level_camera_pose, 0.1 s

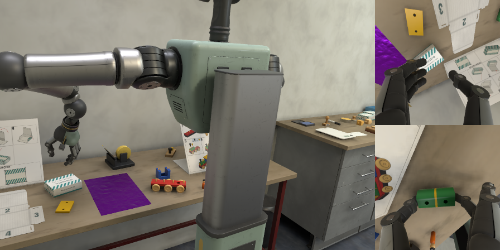R 206 640 1373, 0 100 -1, 92 -1 -40, 66, tips 0 -45 145, 23 91 138, 0 38 146, -23 92 138. L -469 471 1069, -36 90 22, -93 -34 -15, 45, tips 0 32 144, 23 -31 146, 0 -30 146, -23 -30 146. Base. Camera 669, 2 28 96, 100 -7 0
R552660593500600499592499460066t500500500i500500500m500500500r500500500 L383618517464590522407466485045t500500500i500500500m500500500r500500500 B500500500

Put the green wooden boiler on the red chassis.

R552660593500600499592499460051t500525496i500498501m500467491r500495504 L383618517464590523407466485045t500501500
